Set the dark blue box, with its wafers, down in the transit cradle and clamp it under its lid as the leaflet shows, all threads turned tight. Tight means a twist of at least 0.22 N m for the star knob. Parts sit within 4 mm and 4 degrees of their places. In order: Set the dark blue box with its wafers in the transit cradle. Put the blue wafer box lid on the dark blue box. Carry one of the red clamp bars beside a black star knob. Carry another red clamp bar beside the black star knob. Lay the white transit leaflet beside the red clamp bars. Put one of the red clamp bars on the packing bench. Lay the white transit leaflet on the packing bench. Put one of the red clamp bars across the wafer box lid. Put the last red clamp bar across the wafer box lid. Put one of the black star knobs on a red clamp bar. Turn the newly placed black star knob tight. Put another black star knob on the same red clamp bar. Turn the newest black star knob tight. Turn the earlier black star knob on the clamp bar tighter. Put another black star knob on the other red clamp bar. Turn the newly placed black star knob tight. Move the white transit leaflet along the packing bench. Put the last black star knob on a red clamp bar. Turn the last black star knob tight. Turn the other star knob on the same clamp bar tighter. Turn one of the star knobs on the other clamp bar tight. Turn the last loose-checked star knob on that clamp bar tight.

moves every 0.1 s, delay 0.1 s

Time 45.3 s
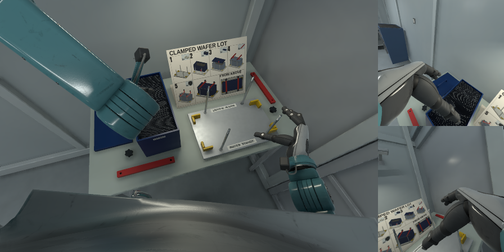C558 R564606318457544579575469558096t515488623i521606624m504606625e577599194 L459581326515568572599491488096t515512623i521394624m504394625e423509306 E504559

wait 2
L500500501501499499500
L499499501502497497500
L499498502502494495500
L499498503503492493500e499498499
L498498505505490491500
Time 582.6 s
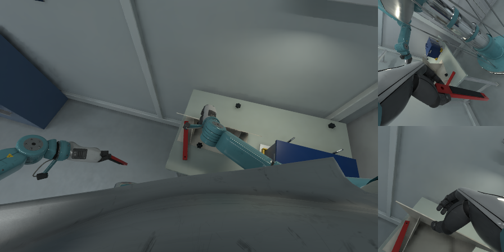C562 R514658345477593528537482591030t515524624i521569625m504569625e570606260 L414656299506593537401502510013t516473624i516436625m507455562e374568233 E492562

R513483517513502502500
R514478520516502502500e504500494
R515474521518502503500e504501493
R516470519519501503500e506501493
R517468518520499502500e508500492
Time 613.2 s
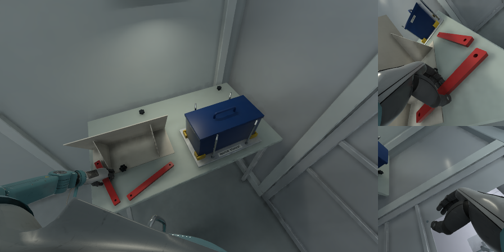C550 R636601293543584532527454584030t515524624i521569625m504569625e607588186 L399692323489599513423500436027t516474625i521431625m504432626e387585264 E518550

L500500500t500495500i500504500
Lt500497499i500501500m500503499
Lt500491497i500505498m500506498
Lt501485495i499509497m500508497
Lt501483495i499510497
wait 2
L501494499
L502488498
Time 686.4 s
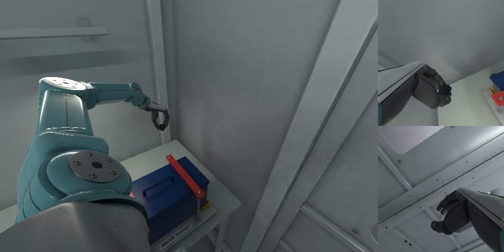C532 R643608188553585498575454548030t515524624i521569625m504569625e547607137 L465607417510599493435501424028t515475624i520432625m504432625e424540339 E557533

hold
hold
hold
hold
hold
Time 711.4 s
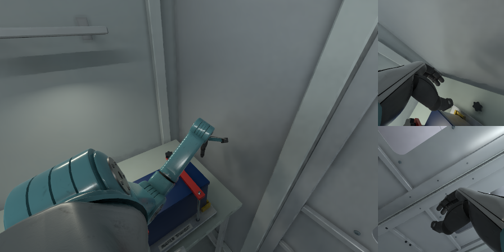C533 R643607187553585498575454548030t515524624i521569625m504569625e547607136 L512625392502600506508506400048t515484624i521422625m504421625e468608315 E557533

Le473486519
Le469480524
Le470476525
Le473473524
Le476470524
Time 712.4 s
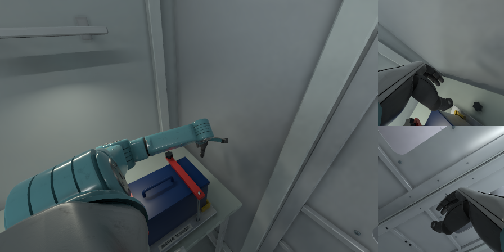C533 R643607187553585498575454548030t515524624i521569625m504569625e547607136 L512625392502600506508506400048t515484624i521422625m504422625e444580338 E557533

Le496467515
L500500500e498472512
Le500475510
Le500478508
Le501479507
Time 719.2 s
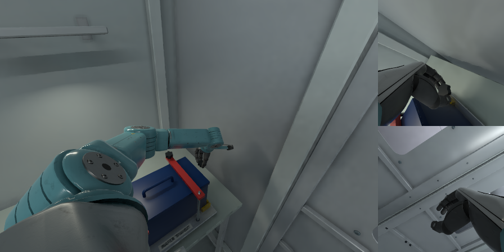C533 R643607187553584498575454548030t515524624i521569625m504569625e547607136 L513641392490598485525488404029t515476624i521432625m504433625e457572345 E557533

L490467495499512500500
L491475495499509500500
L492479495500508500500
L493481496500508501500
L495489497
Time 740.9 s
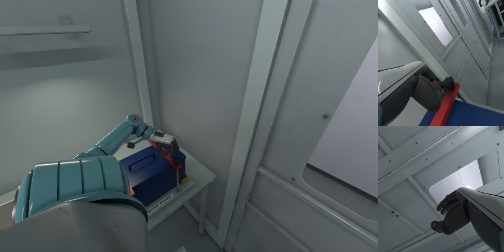C533 R643608187553585498575454548030t515524624i521569625m504569625e546607136 L481627382533594490405533499000t521456580i518456623m506456575e425586322 E557533

L518500491500493500500i499496501
L515500482500493500500i499495502
L508501475499494500500i499493503
L497500475500493500500
L488500481500493500500
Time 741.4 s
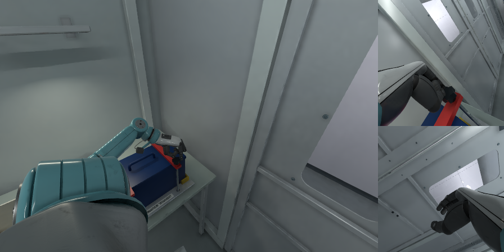C533 R643608187553585498575454548030t515524624i521569625m504569625e546607136 L488626378534594496407533486000t521456580i517448626m506456575e421592313 E557533

L482501488500493500500i500503499
L480501496500493500500
L478501505500493500500
L481501515500493500500i500506498
L487500522500492500500i500503499
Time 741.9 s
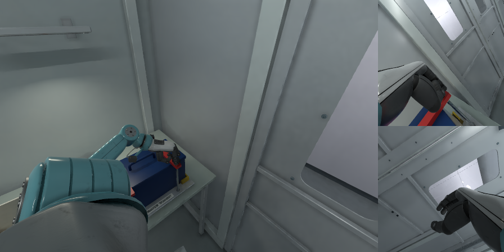C532 R643608188553585498575454548030t515524624i521569625m504569625e546607137 L481627373534594499409533476000t521456580i517451625m506456575e417593305 E557533

L498500521500493500500
L507499517501493500500i499500500
L513500511501493500500i500498501e502499506
L517500506500493500500i499497501e501500502
L515500501500495500500i499496502
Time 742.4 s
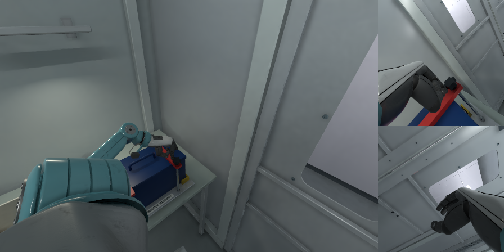C533 R643607187553584498575454548030t515524624i521569625m504569625e547607136 L482627383534594504413533463000t521456580i518457623m506456575e419592308 E557533

L510499498
Li499496501
hold
hold
L502501497500499500500
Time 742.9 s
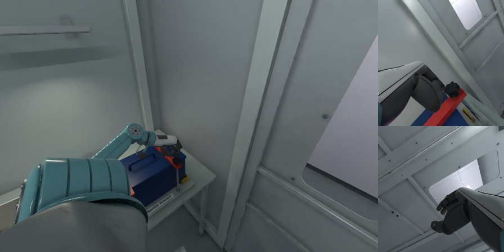C533 R643607187553584498575454548030t515524624i521569625m504569625e547607136 L485627383534594505415533460000t521456580i517451625m506456575e420593308 E557533

L504501495500498500500
L507501492500497500500i500501500
L508500488500497500500
L506500484499495500500i500504499
L502500481499494500500i500502499
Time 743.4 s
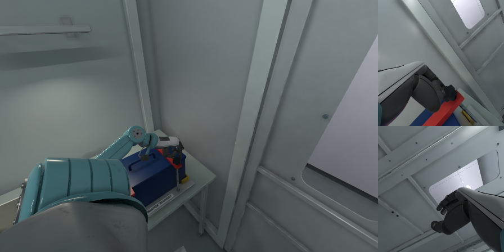C533 R643607187553585498575454548030t515524624i521569625m504569625e547607136 L487627381534594507416534457000t521456580i517448626m506456575e419594305 E557533

L496500481500494500500i501504499
L489501483500494501500i501505498
L483501489500494501500i501506498
L480501495500494500500i500506498
L478500505500494500500
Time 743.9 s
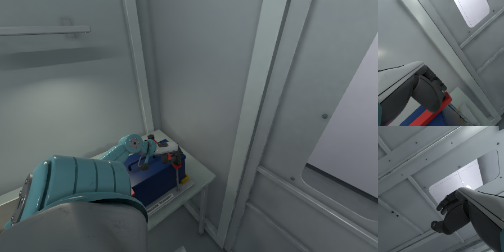C533 R643608187553585498575454548030t515524624i521569625m504569625e546607136 L485627373533594510421533448000t521456580i517447626m506456575e415595295 E557533

L479500513500493500500i500505499
L487501517500493500500i500502499
L495500517500494500500i500501500
L502499515500494501500i500501500
L506500512500494501500i500499500
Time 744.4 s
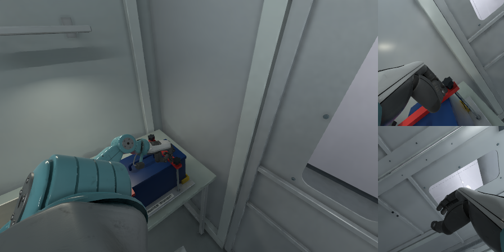C533 R643608187553585498575454548030t515524624i521569625m504569625e547607136 L478627378532594513428533439000t521456580i518456623m506456575e415595294 E557533

L505500508
L502499504i499495502
L499494503i499494503
L498488503i499494502
L499481501i499495502
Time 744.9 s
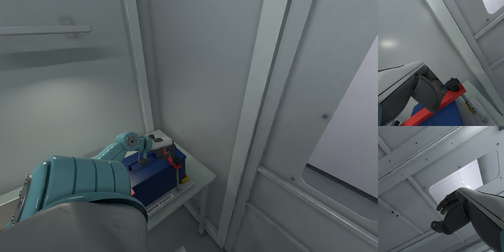C533 R643608187553585498575454548030t515524624i521569625m504569625e547607136 L479626382530594515431533436000t521456580i518454624m506456575e416595297 E557533

L501477499i500498501
L501484498
L501494499i500499500
Li500501500
L500500500
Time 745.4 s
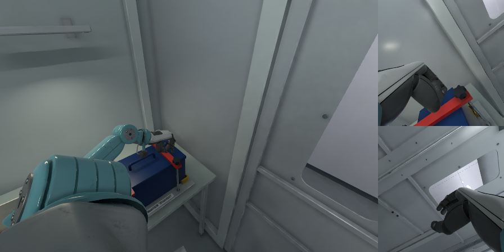C533 R643608187553585498575454548030t515524624i521569625m504569625e547607136 L479618382530594515431533436000t521456580i517452625m506456575e414593299 E557533

Li499500500
Lt500500508i499491502m500500504
Lt498507527i499473504m499495522
Lt496530542i500457502m498472543
Lt495553534i504453498m498448544
Lt496549517i502470497m499448528
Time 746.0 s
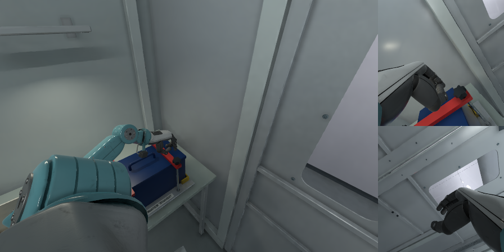C533 R643608187553585498575454548030t515524624i521569625m504569625e547607136 L479618382530594515431533436008t519462606i516428628m505452598e414593298 E557533

Lt498529502i504483496m500464509
Lt499511498m500482500
Lt500504499m500491499
Lt500503499
hold
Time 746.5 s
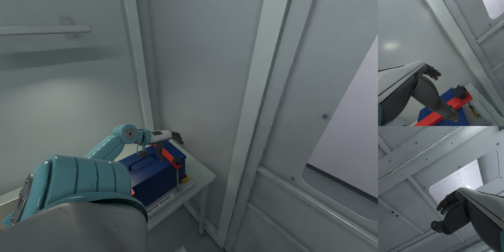C533 R643608187553585498575454548030t515524624i521569625m504569625e547607136 L479618382530594515431533436096t515511623i521394624m504394625e414593298 E557533

hold
hold
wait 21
L501501500500503501500t500498501i500501501m500501500
L504503498498517506500t500488501i500511501m500506500
L507506496497534512500t500483501i500517501m500512500
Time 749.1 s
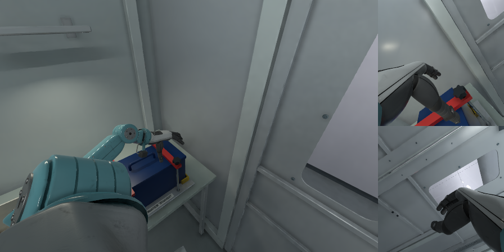C533 R643608187553585498575454548030t515524624i521569625m504569625e547607136 L480619382528595511424529443096t515509624i521397625m504395625e414590302 E557533

L509506495498542515500m500512500
L510506494499543515500t500488500i500511500m500512500
L510506493502543516500t500488500i500512500m500512500
L509507493504541514500t500494500i500506500m500512500
L505510495503526509500t500496500i500505500m500511500
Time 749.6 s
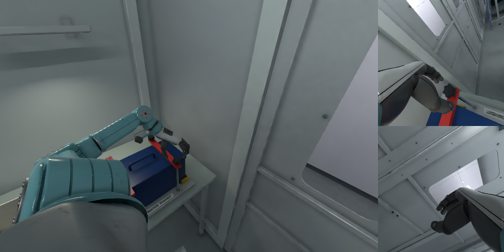C533 R643608187553585498575454548030t515524624i521569625m504569625e547607136 L484622378503600499401503514056t515488624i521419625m504415625e420576326 E557533

L502512498t500497500i500503500m500505500
L500511499t500496500m500504500
L500507500t500495500i500504500m500501500
L500504501500500500500t500499500i500502500m500502500
Lt500496500i500505500m500505500
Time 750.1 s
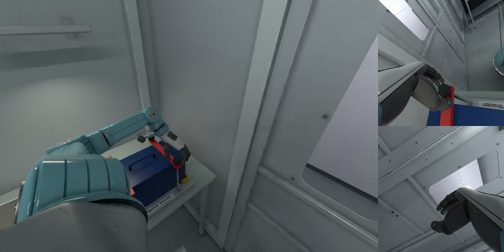C533 R643608187553585498575454548030t515524624i521569625m504569625e547607136 L484627377500600500402500522047t515484624i521423625m504421625e422575328 E557533

Lt500496500i500505500
Lm500505500
Lt500496500i500505500m500505500
Lt500496500i500504500m500505500
Li500502500m500505500
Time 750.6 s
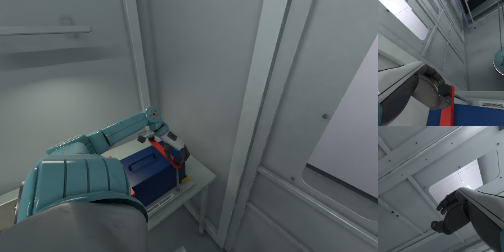C533 R643608187553585498575454548030t515524624i521569625m504569625e547607136 L484627377500600500403500522035t515479624i521429625m504429625e422575328 E557533

Lt500496500i500499500m500500499
Lt500496500m500499500
Lt500496500
Lt500496500
Lt500491498i500508499m500504499
Lt502480494i500515496m500508497
Lt503471489i499521494m500512496
hold
Lt503471489i499520494m501511497
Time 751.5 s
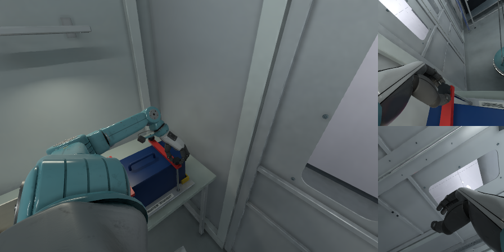C533 R643608187553585498575454548030t515524624i521569625m504569625e547607136 L484627377500600500403500522028t515472624i521430625m504430625e422575328 E557533

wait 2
L501500499500517500500
L501500499500535500500
L500500500500543500500
L500500499500543500500
L500500499500543500500
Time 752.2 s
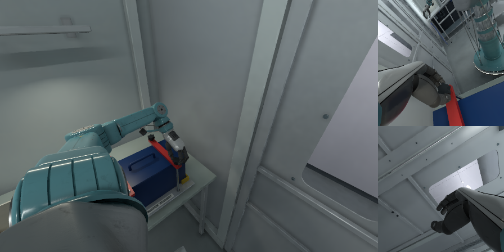C533 R643608187553585498575454548030t515524624i521569625m504569625e547607136 L484627377500600500423500564027t516473624i521431625m504431625e430571336 E557533

L500500499500544500500
L500500499500544500500e535498514
L500500499500544501500e529490513
L500499499500543501500e524487511
L500499499500540501500e519488509
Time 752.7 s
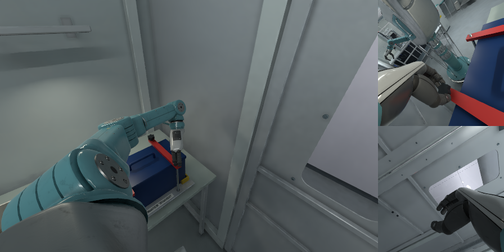C533 R643607187553585498575454548030t515524624i521569625m504569625e547607136 L485627378501600500492500600027t516473624i521431625m504431625e448569344 E557533

L499499499500526500500
L499499498500511500500
hold
hold
L499499499500514501500e504494503
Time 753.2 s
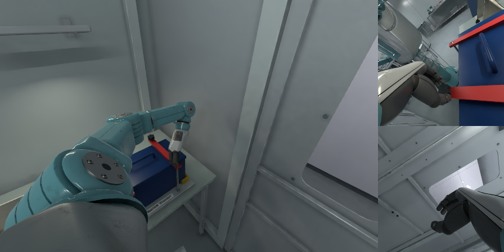C533 R643607187553585498575454548030t515524624i521569625m504569625e547607136 L485627377501600500523500597027t516474624i521431625m504431625e452566346 E557533

L499500499500529501500e506490504
L499499499500535500500
L499499499499533500500e502492502
L499499499499522501500
L499499498500509501500
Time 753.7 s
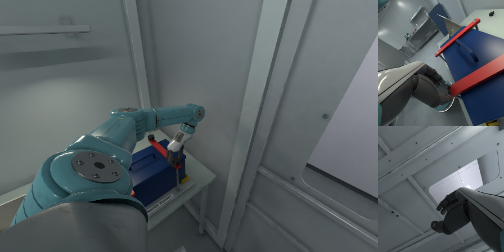C533 R643607187553584498575454548030t515524624i521569625m504569625e547607136 L485627377501600500565500576027t516474624i521431625m504431625e454563348 E557533

hold
Lt501470488
Lt500477492i500514496m500507497
Lt500492498i500505499m500502499
Lt500501500i500499500m500499500
Lt500501500i500498500
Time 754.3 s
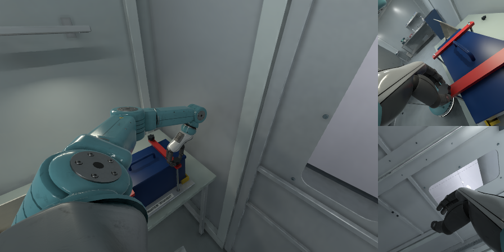C533 R643608187553585498575454548030t515524624i521569625m504569625e547607136 L485627377500600500568500573029t516475624i521431625m504431625e454562348 E557533

Lt500501500i500498500m500498500
L499500500t500501500i500497500m500497500
Lt500505500i500494500m500494500
Lt499511499i500489500m500489500
Li500492500m500492500
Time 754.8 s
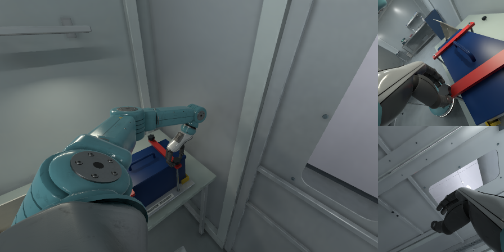C533 R643608187553585498575454548030t515524624i521569625m504569625e547607136 L484627377500600500568500573037t516479625i521427625m504428625e454562348 E557533

Lt499506500i500496500
Lt500501500
hold
Lt500499500
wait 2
L500500500500480500500
L500501500500461500500
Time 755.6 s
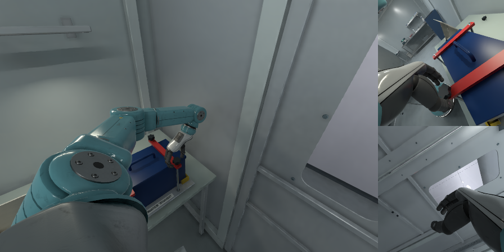C533 R643608187553585498575454548030t515524624i521569625m504569625e547607136 L484627377500600500566500575053t515487624i521420625m504420625e454562348 E557533

L500501500500452500500
L500500500500451500500
L500499500500451499500
L500500500500455499500t500497500i500503500m500503500
L500500500500472500500t500495500i500505500m500505500
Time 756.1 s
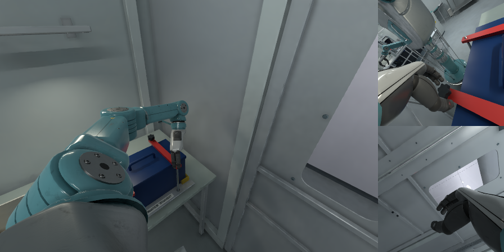C533 R643608187553585498575454548030t515524624i521569625m504569625e547607136 L484627377500600500478500597052t515487624i521420625m504420625e446561346 E557533

L500500500500489500500t500495500
Lt500496500i500505500m500505500
Lt500496500i500505500m500505500
Lt500496500m500505500
Lt500496500i500504500m500505500
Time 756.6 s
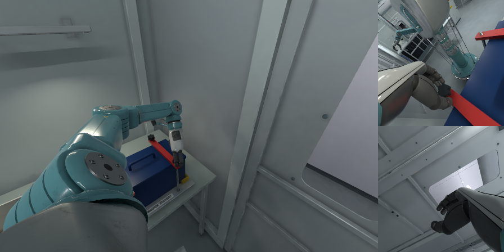C533 R643608187553585498575454548030t515524624i521569625m504569625e547607136 L484627377500600500468500595039t516481624i521427625m504427625e444560346 E557533

Lt499496500i500504500m500505500
Lt499496500i500504500m500505500
Lt500496500i500505500m500499500
Lt500496499i500503499m500502499
Lt501484496i499510497m500506498
Lt502473492i499517495m500511497
Lt503471490i499519494m500511496
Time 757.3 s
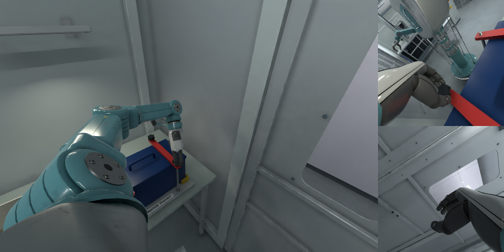C533 R643608187553585498575454548030t515524624i521569625m504569625e547607136 L484627377500600500468500595028t515475624i521432625m504432625e444560346 E557533

Lt503471490i499520494m500512496
Lt503470490
hold
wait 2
L500500500500518500500e512502503
L500500500500535500500
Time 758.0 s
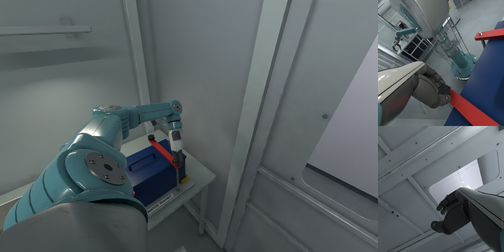C533 R643608187553585498575454548030t515524624i521569625m504569625e547607136 L484627377500600500471500596028t515475624i520432625m503432625e444560346 E557533

L500500500500542500500
L500500500500540500500
L500500500500526500500
hold
hold
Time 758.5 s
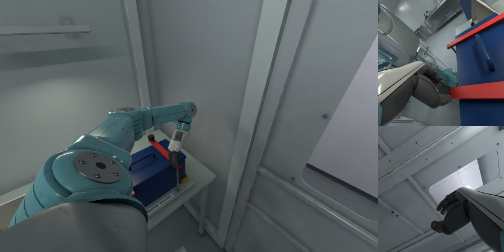C533 R643607187553585498575454548030t515524624i521569625m504569625e547607136 L484627377501600500530500595027t516475624i520432625m503433625e453563348 E557533

hold
L500500500500512500500t501470489
L500500500500524500500
L500500500500528501500
L500500499500526500500
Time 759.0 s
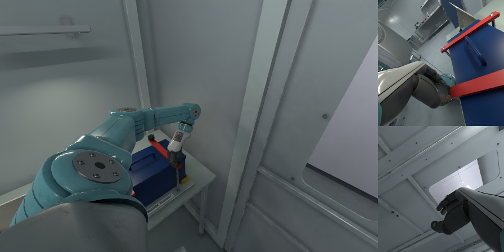C533 R643607187553585498575454548030t515524624i521569625m504569625e547607136 L484627377500600500550500587027t516475624i520433625m503433625e454563348 E557533

L500500499500517500500
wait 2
Lt500477493i500515495m501508497
Lt500492498i500505499m500503499
Lt500501500i500499500m500499500
Lt500501500
Lt500501500i500498500m500498500
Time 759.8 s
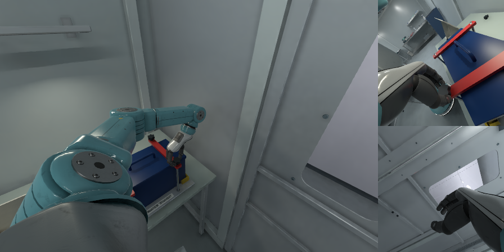C533 R643607187553585498575454548030t515524624i521569625m504569625e547607136 L484627377500600500566500575032t516478625i520431625m503432625e454563348 E557533

L500500500t500501500i500498500m500497500
Lt500505500i500494500m500494500
Lt499510500i500489500m500490500
Li501491500m500491500
Lt499505500m501494500
hold
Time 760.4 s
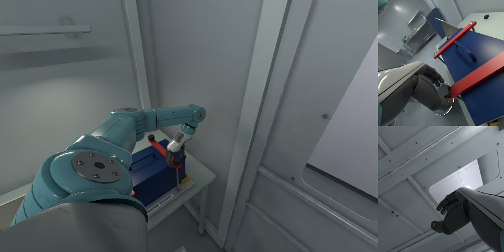C533 R643607187553585498575454548030t515524624i521569625m504569625e547607136 L484627377500600500566500575051t515487625i520421625m503421625e454563348 E557533

hold
hold
Lt500499500
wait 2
L500500500500480500500
L500500500500460500500
L500500500500451500500
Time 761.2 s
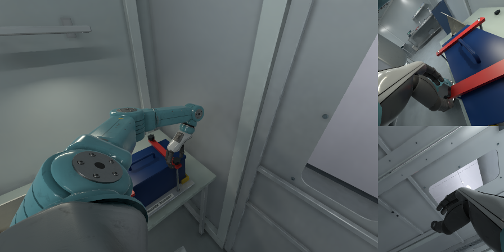C533 R643608187553585498575454548030t515524624i521569625m504569625e546607136 L484627377500600500551500586052t515487625i521420625m504420625e454563348 E557533

L500500500500451500500e484494498
L500500500500451500500
L500500501500454499500t500497500i500503500m500503500
L500499501500470499500t500495500i500505500m500505500
Lt500495500i500505500m500505500
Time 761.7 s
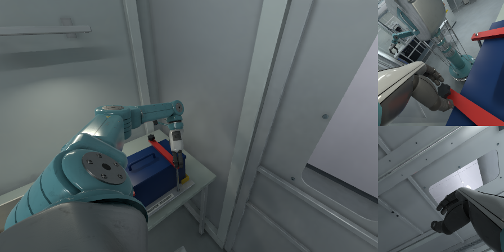C533 R643608187553585498575454548030t515524624i521569625m504569625e547607136 L484627378500600500468500595049t515485625i521421625m504421625e445561346 E557533

Lt500495500i500505500m500505500
Lt500496500i500505500m500505500
Lt500496500i500505500m500505500
Lt500496500i500505500m500505500
Lt500495500i500505500m500505500
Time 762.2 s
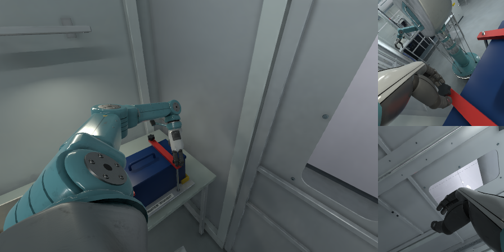C533 R643608187553585498575454548030t515524624i521569625m504569625e547607136 L485627378500600500465500594034t515478625i521429626m504429626e443559346 E557533

Lt500495500i500501500m499500500
Lt500498500i500499500m500499500
L499501500t501489497i500508498m500505498
Lt502478493i499517495m500510497
Lt503470489i499523493m500513496
L500500500i499521493
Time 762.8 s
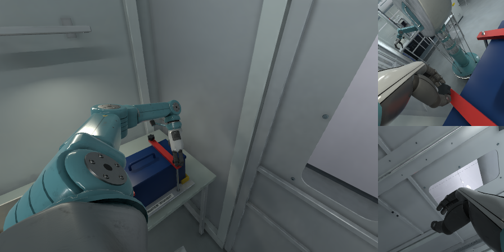C533 R643608187553585498575454548030t515524624i521569625m504569625e546607136 L484627377500600500465500594028t515474624i521432625m504432625e443559346 E557533

Lt503470489i500521493
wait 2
L500500500500517500500
L499500500500535500500
L500500500500543500500
L500500500500540501500
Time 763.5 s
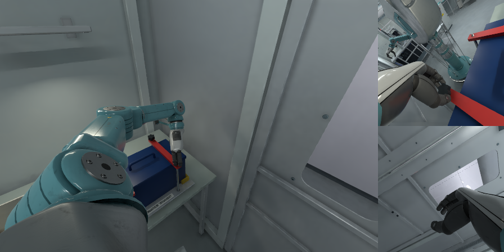C533 R643608187553585498575454548030t515524624i521569625m504569625e546607136 L484627377501600500496500600027t515474624i522432625m504432625e450563347 E557533

L500500500500525501500
L500500500500510500500
L499500500500502500500
hold
hold
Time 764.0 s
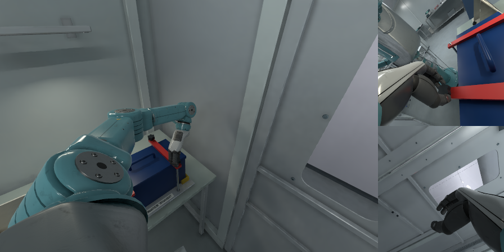C533 R643608187553585498575454548030t515524624i521569625m504569625e546607136 L484627378500600500526500596027t515474624i522432625m504432625e453564348 E557533

hold
L499500500500511500500
L499500499500523500500
L500500499500529500500
L500500500500527500500e503496502
L500500500500517500500
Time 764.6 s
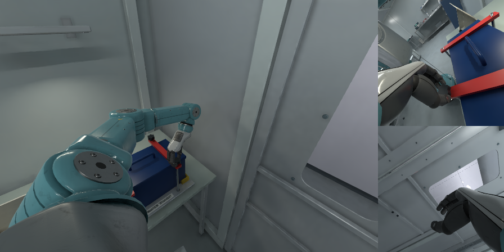C533 R643608187553585498575454548030t515524624i521569625m504569625e546607136 L484627377500600500555500584027t515475624i522433625m504432625e454563348 E557533

L499500499500507500500
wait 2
Lt502476492i499515495m501508497
Lt501492498i499505499m500503499
L500500500t500501500i500499500m500499500
L500500500t500501500i500498500
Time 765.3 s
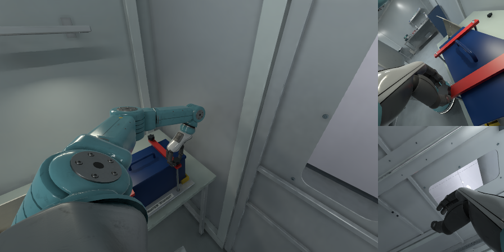C533 R643607187553585498575454548030t515524624i521569625m504569625e547607136 L484627377500600500563500577030t515477624i521432625m504432625e454562348 E557533

Lt500501500i501498500m500498500
Lt500501500i500498500m500497500
Lt500505500i500495500m500494500
Lt500511500i500489500m500490500
Lt500509500i500491500
Lt500505500
